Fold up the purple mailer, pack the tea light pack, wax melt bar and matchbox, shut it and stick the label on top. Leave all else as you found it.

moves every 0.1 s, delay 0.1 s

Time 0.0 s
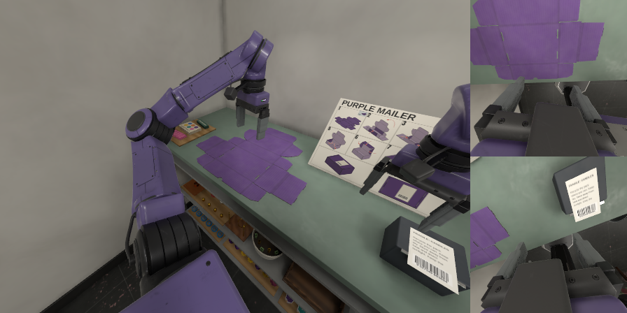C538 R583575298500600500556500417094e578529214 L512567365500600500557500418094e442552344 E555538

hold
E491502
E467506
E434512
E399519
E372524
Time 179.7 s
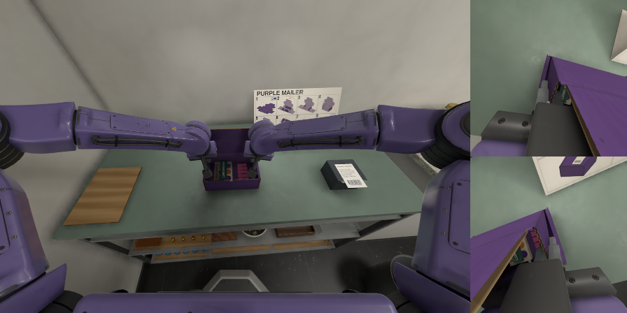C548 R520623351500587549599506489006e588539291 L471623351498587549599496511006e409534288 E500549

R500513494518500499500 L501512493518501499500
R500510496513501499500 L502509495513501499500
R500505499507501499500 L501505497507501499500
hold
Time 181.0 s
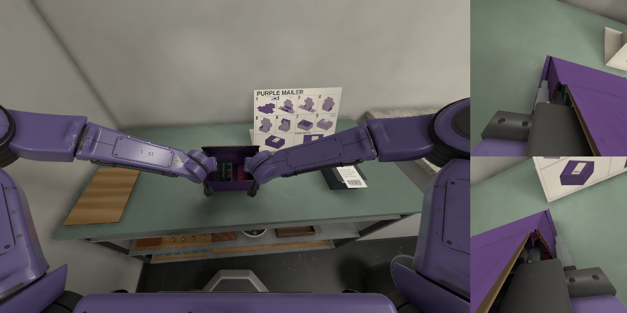C548 R520627349501576565599507490028e585537291 L472627349499577564599494509006e410534289 E500549

R512460470494501508500
R520465475488501516500e559501462
R526477487482502525500e572523462
R529487498479501530500e571540464
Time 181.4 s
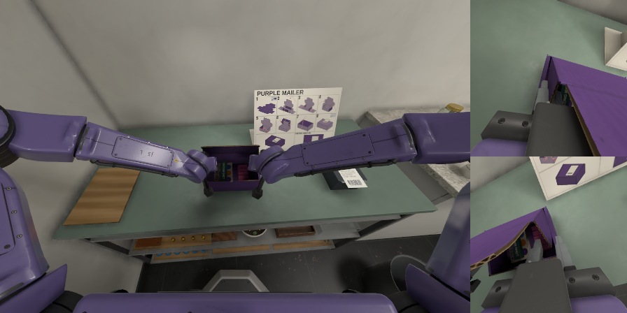C548 R524615340494581559598517488028e602535280 L472627349499577564599493509006e411534289 E500549

R528493504478502532500e562547466
R525494506478502533503
R517492504478502533500
R509490503478502533503
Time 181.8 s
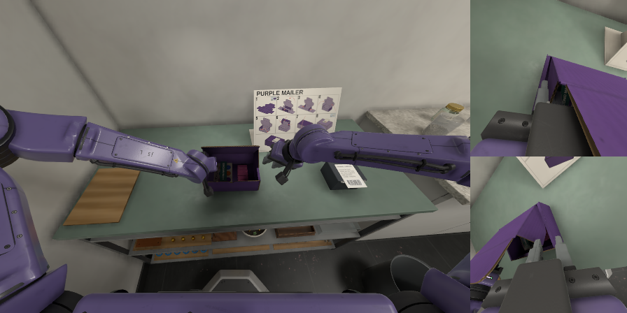C548 R531612340468585541588543479030e616547271 L471627349499577564599494509006e410534289 E500549

R502488501478502532500
R497487501478502532500
R494485500478502532500
R492484499478502533503
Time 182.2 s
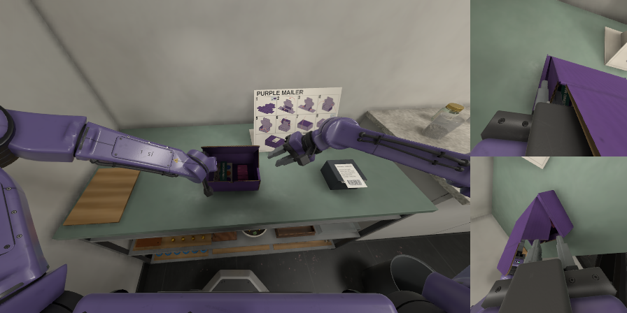C548 R534609341438575521566565464033e623557266 L472627349499577564599494509006e410534289 E500549

R491483499478502533500
R491482499478502533500
R491482500478502533500
R491481500478502533504
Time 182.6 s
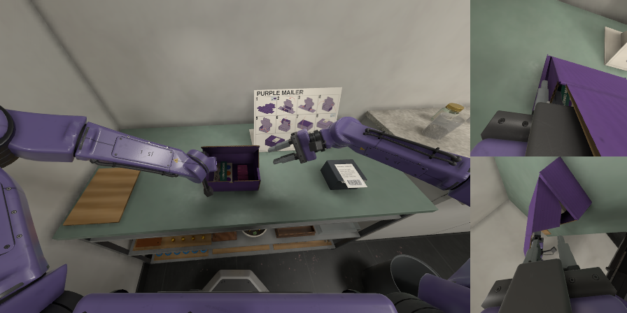C548 R531602340412546506535574442036e624566268 L472627349499577564599494509006e410534289 E500549

R491481500478502533500e500524505
R492481500478502531500
R494485500482501525500
R496490500488500518500
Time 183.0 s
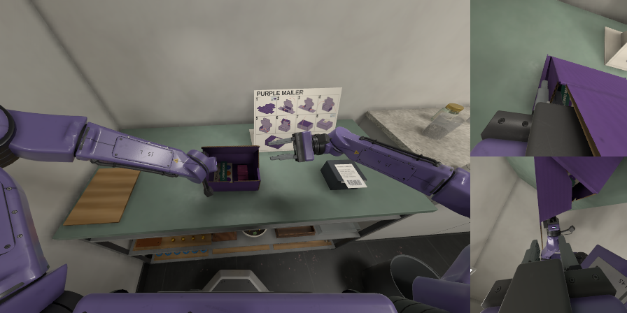C548 R528597341401512501507565424040e624573269 L472627349499577564599494509006e410534289 E500549

R497495500494500510500
hold
hold
hold
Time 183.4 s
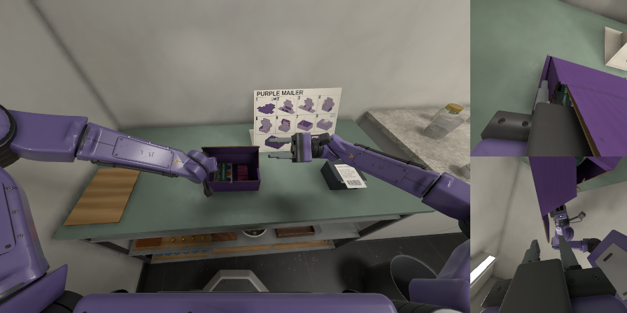C548 R528595341400500501500559419040e623575270 L472627349499577564599494509006e410534289 E500549

hold
hold
hold
R498500500
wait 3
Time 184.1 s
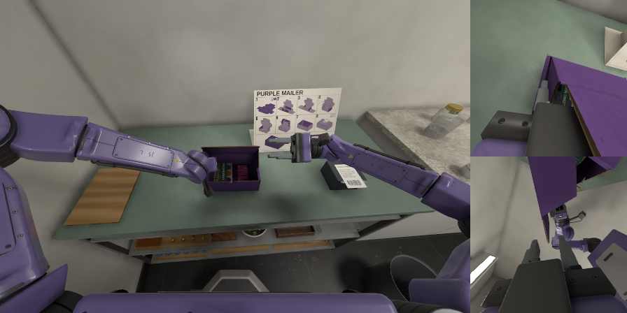C548 R527595341400500501500559419040e623575270 L472627349499577564599494509006e410534289 E500549

hold
R490500501500499500491
R479501501501499500481
R470501502502498500500
R469501502502498500497
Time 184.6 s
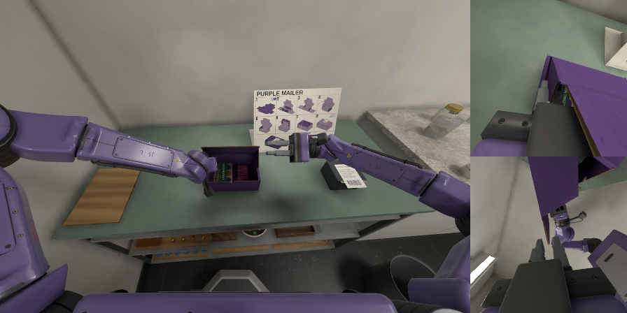C548 R525595341400500500500559419021e622575272 L472627349499577564599494509006e410534289 E500549

R476500502
R484500502501499500482
R492500501
L501500500500500500518
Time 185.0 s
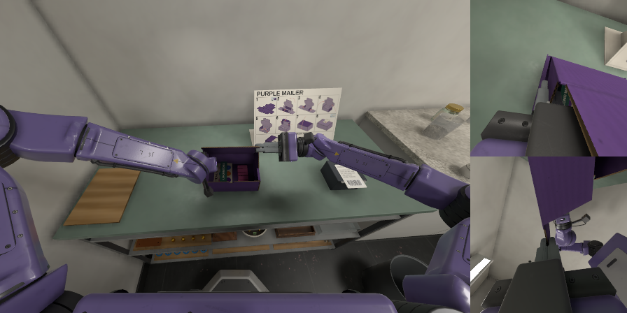C548 R516595342400500498502561421002e619575277 L471627349499577564599493510006e410534289 E500549

L501500500500501500500
hold
hold
L500497498500500500503
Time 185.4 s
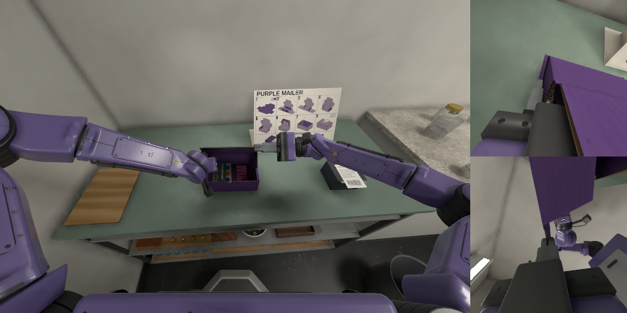C548 R515595342400500498501561421002e618575278 L472627349499577564599493509024e410534289 E500549

L499483486500499500500
L497467473500499501500
L490457467496502509500
L483459470492506517503
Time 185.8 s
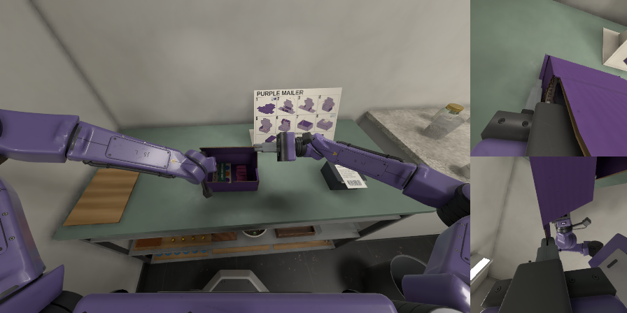C548 R515595342400499498501561421002e618575277 L471621344499577564599494510027e408528282 E500549

L478467481487513523500e492482473
R500501500501500500500 L477476490484520525500e488494482
R500503498507500500500 L481481498482526523500e484505491
R500506494515500500500 L486483500482530521505e483509496
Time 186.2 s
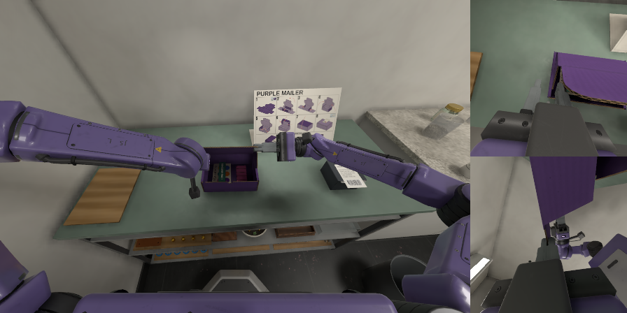C548 R515595342400499498501561421002e618575278 L465611338489582556599515497031e405524276 E500549

R500511490525500500500 L492482502482532517500e483512500
R500515487534500500500 L495483502482533514504e485513502
R500519486541500501500 L497483502482533512500e488512504
R500521486545500501500 L499483502483534511509e493511506
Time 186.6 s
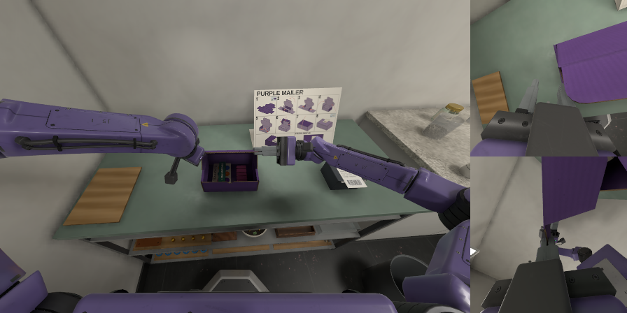C548 R515598339400499498501581442002e620578275 L461604338489590541583531454040e399528275 E500549

R500523487547499501500 L502483503484535510500e497510509
R499524487548499500500 L507483504486536509518e502508511
R501524492548499501500 L513486504488537508500e506508514
R501524494548500501500 L521489505490538507524e510508517
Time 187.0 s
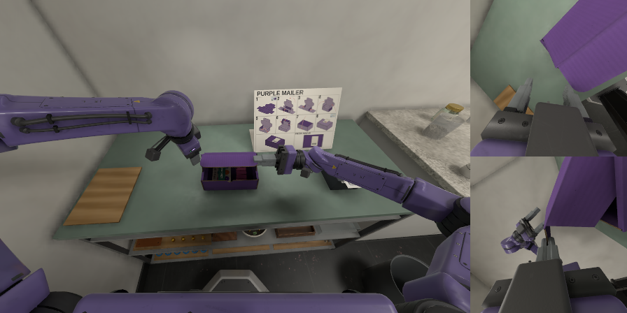C548 R515605334400499498500600491002e621584273 L462599339492596528553528420067e398531278 E500549

R501524498548500501500 L533491506492539505500e516509521
R500523499547500501500 L543494505494537503503
R500521502545500501500 L555499501496528501500
R500519503543500501500 L563503496498517500500
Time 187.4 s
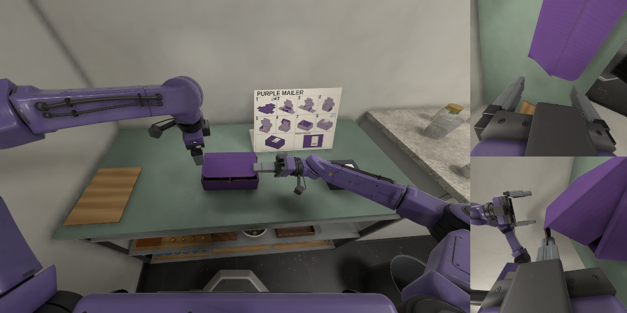C548 R515613333400500498499590544002e621589272 L473595341497598521512521403094e406533286 E500549

R500515504536500501500 L567507492499507499500e549497521
R500512503529500501500 L567510491499502499500e552499520
L559521494e548505519
R500503501509500500500 L548534498e542512519
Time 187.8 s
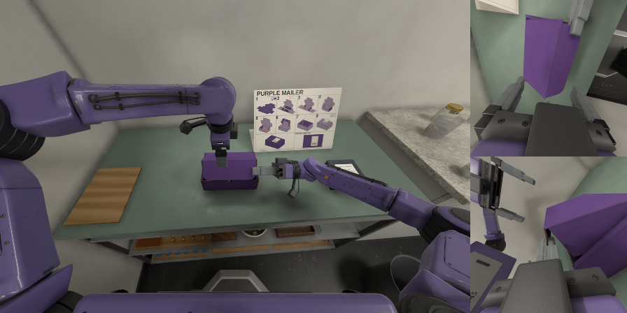C548 R515618335400500497498565576002e619592273 L495598339499598519502519402094e423533293 E500549

L530550504e529520519
L514558508e517525518
R500500500 L503551509e508522514
R500500500500500500510 L499537507e503517510
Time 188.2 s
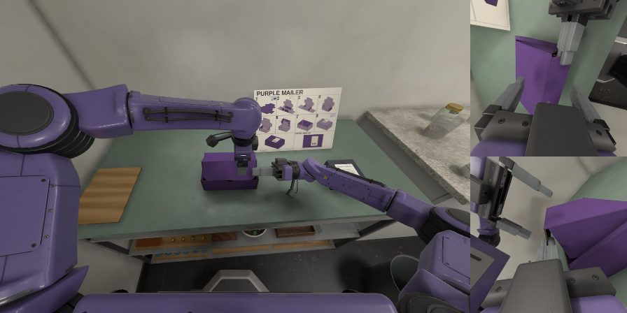C548 R515619335400500497498562579002e619593273 L505611339499598519502519402094e430538297 E500549

R500499499497500500500 L499520504
R503499498495500500500
R517500500494501499500
R531501503493501498500
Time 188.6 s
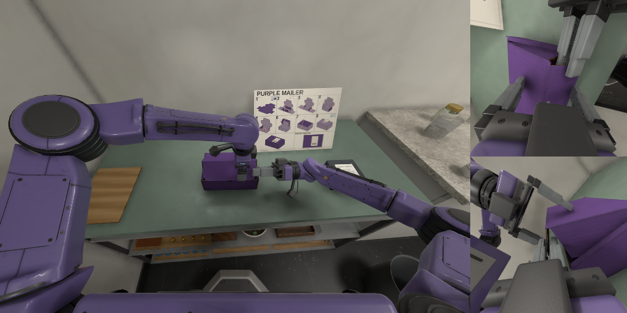C548 R516619334400500497498565576012e620592273 L505620341500598519502519402094e431542300 E500549

R533504509486502495500
R524507514477503492496
R511509518469504489500
R503510520466505488500 L499501501500500500500
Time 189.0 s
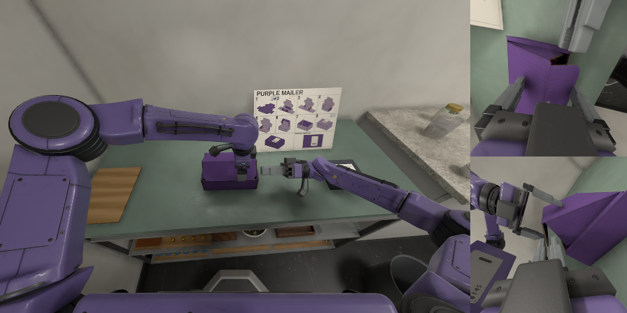C548 R525620337400505500504577563006e622588271 L505621341499598519502519402094e431542300 E500549

R499510520466505488500e493490514
R499510519466505488494e491490516
R498510518466505487500e489489518
R496510518467505488500
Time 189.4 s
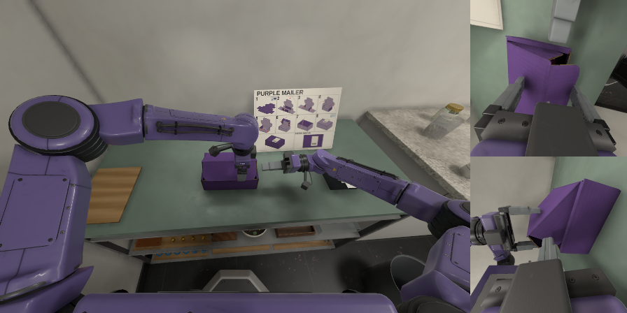C548 R526623343401517500516593533000e620585275 L505620341500598519502519402094e431542300 E500549

R492510513476504491500
R490508507486503494500
R492505503
L500500500
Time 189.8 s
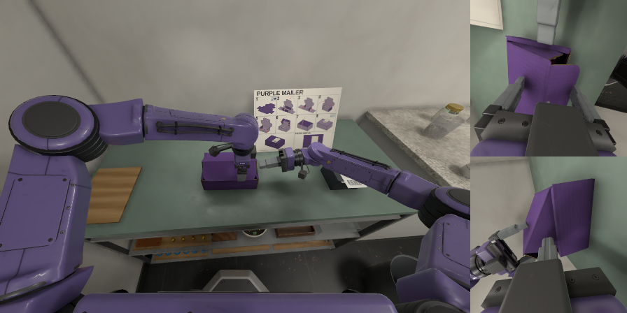C548 R523626348404528498528596501000e616582281 L505621341500598519502519402094e431542300 E500549

R499501500
R500500500500500500500
hold
hold
hold
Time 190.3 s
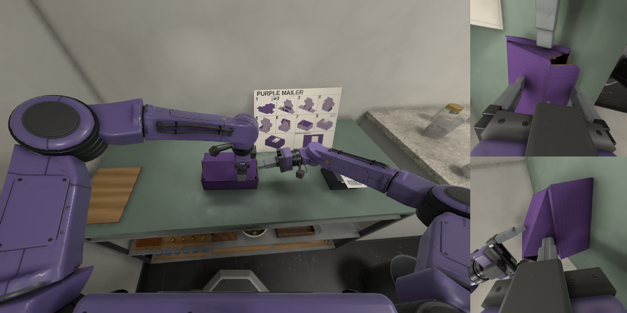C548 R523627348404529498529596501000e615582281 L505620341500598519502519402094e431542300 E500549

hold
hold
R500500501
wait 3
R499505502
R497509503
R496513505
R495513505 L500501501500500500495
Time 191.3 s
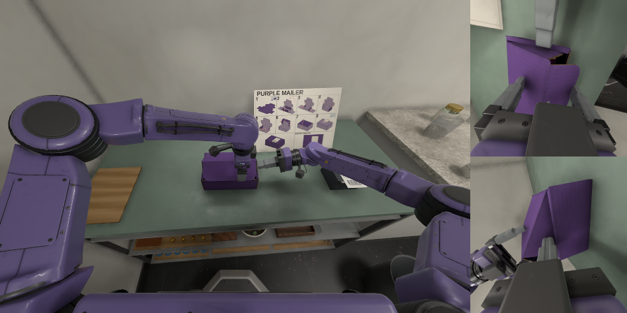C548 R522628349404529498529596501000e615583282 L505620341500598519502519402094e431542300 E500549

R497510504 L498500503
L497499505500500500494
L495499508501500500500
L495500510502500500495
